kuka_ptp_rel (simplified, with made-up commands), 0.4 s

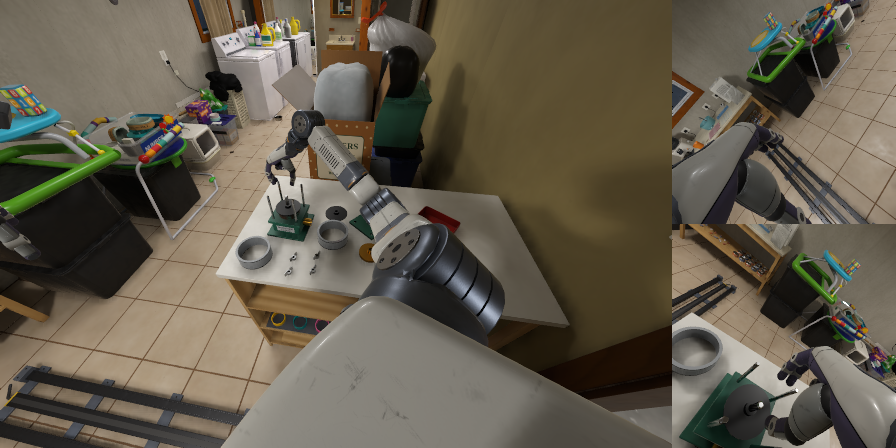R joints 33 50 4 78 61 -85 -28, 580 -517 217, 0 0 -100, 95 32 0, 47, tips 15 16 125, 24 78 125, 6 78 125, -10 40 66, -21 39 60. L joints 93 12 -67 83 55 -98 61, 626 -5 405, 0 0 -100, -100 0 0, 96, tips 15 12 123, 21 -106 124, 4 -106 125, -13 -107 122, -28 -104 102. Torso joints 788. Base. Head -58 46. Camera 93 -69 661, 37 -60 -72, -85 -52 0

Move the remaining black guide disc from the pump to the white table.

R: PTP_REL {A1 -1.16, A2 -0.59, A3 0.10, A4 -0.80, A5 -0.27, A6 1.50, A7 -0.97}
R: GRIP(40.4)
R: SET_thumb({thumb_x -0.1, thumb_y 5.3, thumb_z 0.0})
R: SET_index({index_x 0.0, index_y -5.0, index_z 0.0})
R: SET_middle({middle_x 0.0, middle_y -5.2, middle_z 0.0})
L: PTP_REL {A1 -0.01, A2 -0.07, A3 -0.03, A4 -0.24, A5 -0.02, A6 0.10, A7 -0.12}
